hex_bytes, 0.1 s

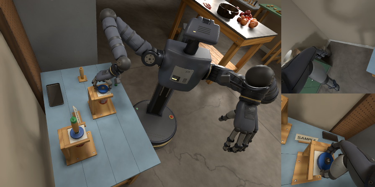R -91 717 605, 0 100 0, -100 0 3, 53, tips 15 9 124, 24 77 125, 6 78 125, -10 40 61, -21 40 55. L 398 464 251, 0 100 0, 16 0 99, 96, tips 15 12 123, 21 -106 124, 4 -106 125, -13 -107 122, -28 -104 102. Base. Camera 915, 14 76 63, 98 -19 0

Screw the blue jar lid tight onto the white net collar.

7F88038057F37EBA869A2800800800800800800800800800800800800800800800800800800800800800000800800800800800800800800800800800800800800800800800800
